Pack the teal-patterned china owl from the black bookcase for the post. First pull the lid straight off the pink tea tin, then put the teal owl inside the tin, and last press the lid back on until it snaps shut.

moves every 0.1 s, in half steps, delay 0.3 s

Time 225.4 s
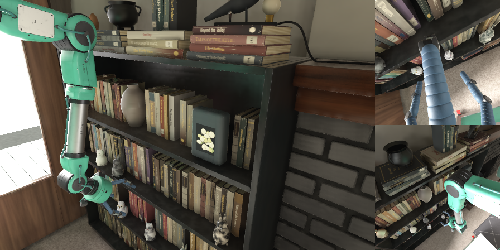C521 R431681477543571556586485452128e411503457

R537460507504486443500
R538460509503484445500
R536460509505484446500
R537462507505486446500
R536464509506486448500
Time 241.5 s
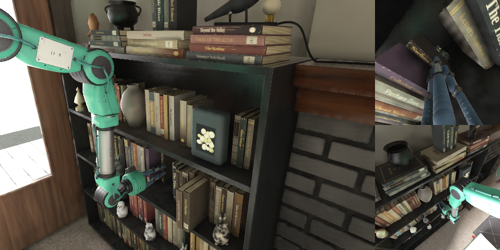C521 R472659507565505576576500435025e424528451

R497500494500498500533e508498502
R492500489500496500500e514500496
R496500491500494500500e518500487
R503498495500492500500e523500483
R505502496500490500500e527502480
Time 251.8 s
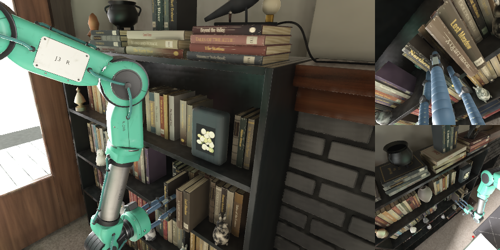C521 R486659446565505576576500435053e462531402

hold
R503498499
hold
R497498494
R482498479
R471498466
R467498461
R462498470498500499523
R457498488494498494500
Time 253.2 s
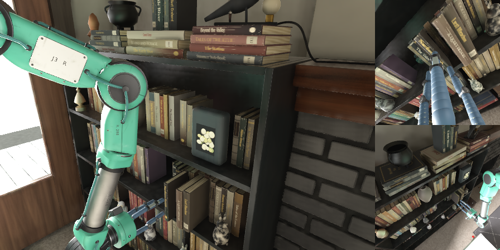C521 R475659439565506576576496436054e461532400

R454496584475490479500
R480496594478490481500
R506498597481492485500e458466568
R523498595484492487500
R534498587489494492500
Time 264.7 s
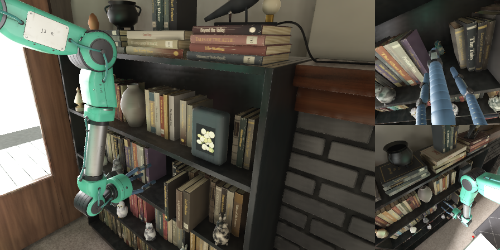C521 R459652484554514583580461454072e432515437

hold
R502500501
R500500500
R498498499
R497498496
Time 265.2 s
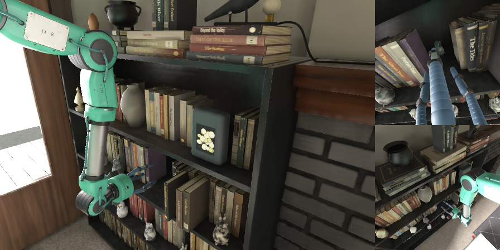C521 R459652485554515583580461454072e432515437

R496498495
R496498495
R496498495
R497498496
R497498496
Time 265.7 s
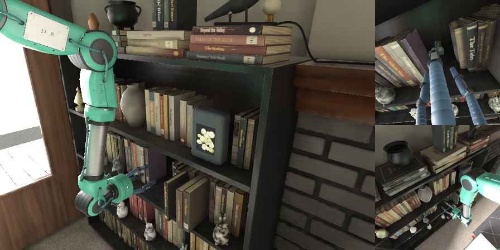C521 R459652484554515583580461455072e432515437

Re447488446
Re447488446
Re447488446
Re447488446
Re447488446
Re447488446
Re447488446
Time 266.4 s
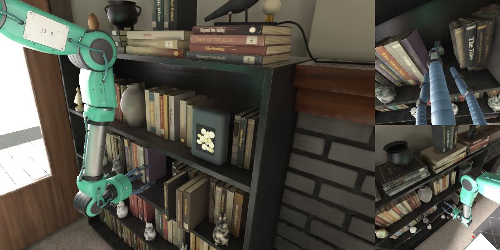C521 R458652483554515583580461455072e432515437

Re447488446
Re447488446
hold
hold
hold
hold
R498498499
Re498498499
R500498500
Re498498499
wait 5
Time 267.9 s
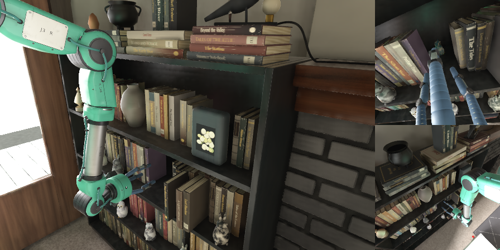C521 R458652483554515583580461454072e431515437

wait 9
R518504521502500501500
R538508543504500502500
R553512561504502500500
R558514568504502502500
R558514568505502503500
R557512563
R549512556502500501500
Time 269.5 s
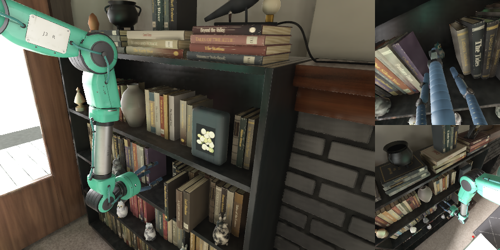C521 R467654493555512583580463453072e432517438

R545508552501500503500
R539508546
R536504543
R531506535
R525502530
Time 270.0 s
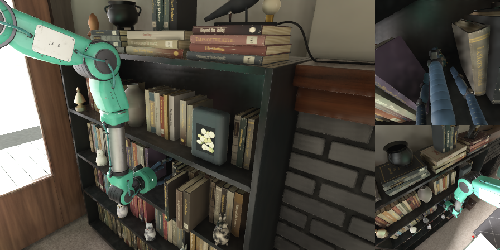C521 R481657510555510583580466451072e433522440

R512502516
hold
hold
hold
R500500500
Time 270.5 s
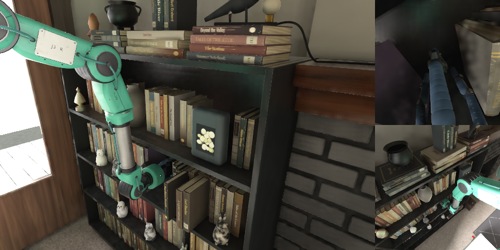C521 R487658518555511583580466451072e433524441

hold
hold
hold
R500498500
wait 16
R508500514502500501500
R519502528
R523504533504502502500
R521502532504502502500
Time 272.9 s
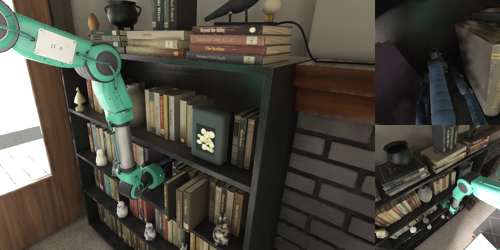C521 R487658517555511583580466451072e433524441

R518504530
R519502528502500501500
R519500524
R518500521
R516502520
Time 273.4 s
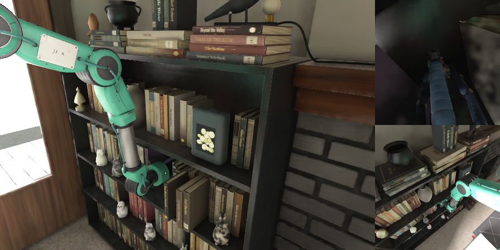C521 R493659526555509583580468450072e433528443

R514500519
R509500512
hold
hold
hold
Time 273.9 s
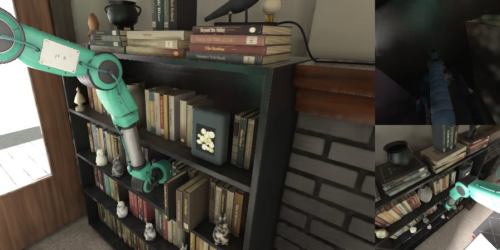C521 R497659531555509583581469450072e433530443

R502500501
R503500504
R503500506
R505498507
R505500507
R504500505
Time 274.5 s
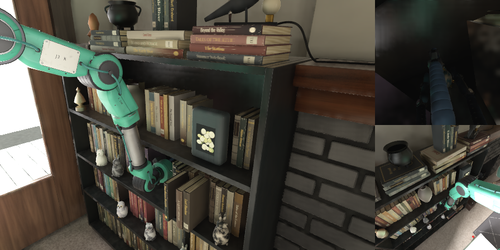C521 R498659533555509583581469450072e433531443

R503500504
R503498504
R502500505
R502500505
R504498505
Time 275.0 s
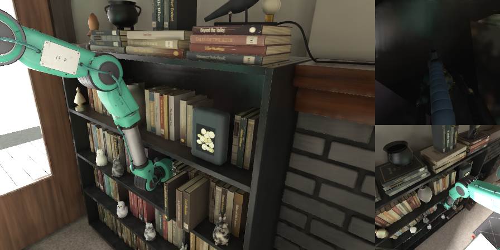C521 R499659535555509583581469450072e433531444

R504498505
R506496506
hold
hold
R503496499509502505500
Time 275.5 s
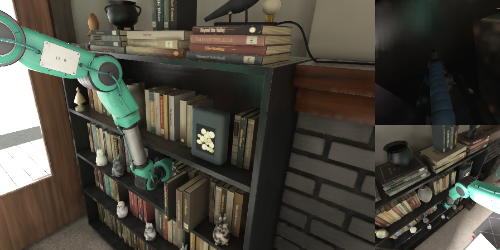C521 R500660535555509583581469450072e433532444

R500494496516502509473
hold
R499498497504500500500
hold
hold
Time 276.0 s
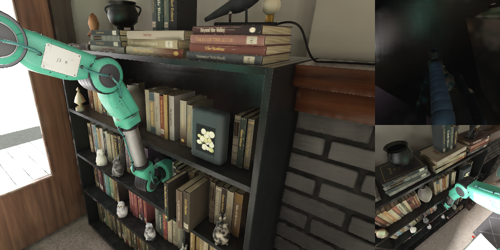C521 R500659535556506583581475447072e433533444

R500502500
hold
hold
hold
hold
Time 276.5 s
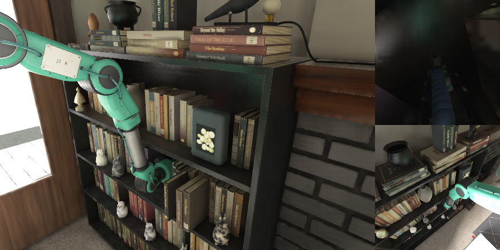C521 R500659535556505583581476447047e433534444

R500502500499500502494
hold
R500502500500500500494
hold
hold
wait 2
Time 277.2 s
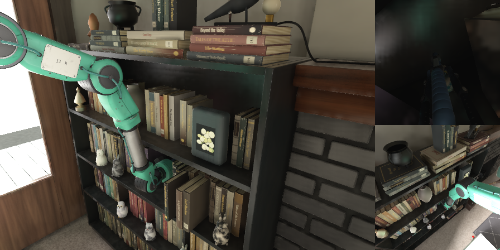C521 R500659535556505583581476447047e433534444

R499502497
R497498496
R495494493
R491490488
R488488484498500499500
R487490482
R484494475496502498500
R483496473
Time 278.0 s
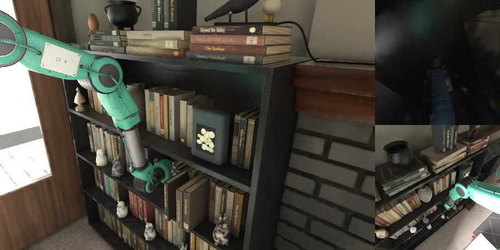C521 R499659533556506583581476447046e433533443

R482494474496500498500
R488498480
R495496493501500498500
hold
R500498500
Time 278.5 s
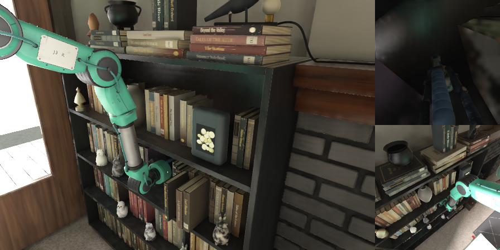C521 R495657527556508582581473447046e432528443

hold
hold
R482498479
R466498458
R456496446
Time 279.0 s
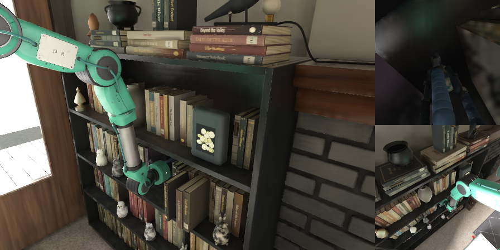C521 R494657526556507582580473447046e433527442

R458496447
R455498445
R455496445
R453496445
R449498443
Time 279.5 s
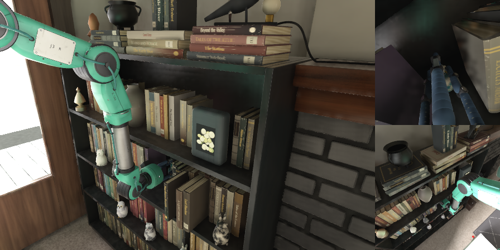C521 R485657515556508582581473447046e432524441

R448498442
R448498442
R450498445
R454498450
R461500458
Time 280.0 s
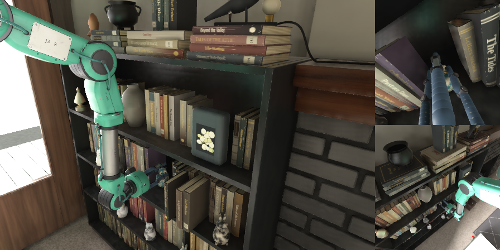C521 R472656500556508582581473447046e430523439

R472498469
R486498483e503508504
Re507506508
R500500500
hold
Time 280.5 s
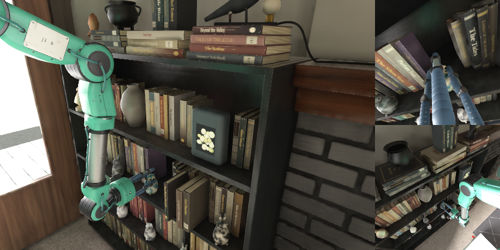C521 R461656488556508582581473447046e428524437

hold
hold
R482482483
R463468464500498500500
R451458452
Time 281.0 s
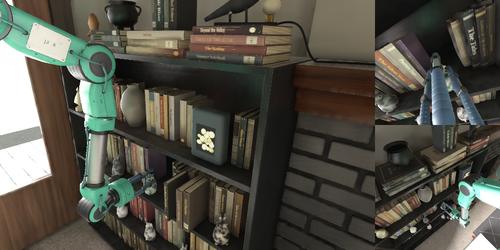C521 R460656487556507582580473447046e429524438

R451454452503496499500
R449448456
R453440461501496498500
R461428472501494498500
R468418480503492499500
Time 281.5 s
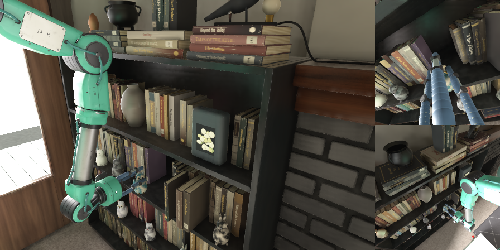C521 R449647476555508583582473449046e428517437

R477410492503490499500
R485404503504490497500
R489402508504492497500
R489404508503492499500
R491404509501490498500
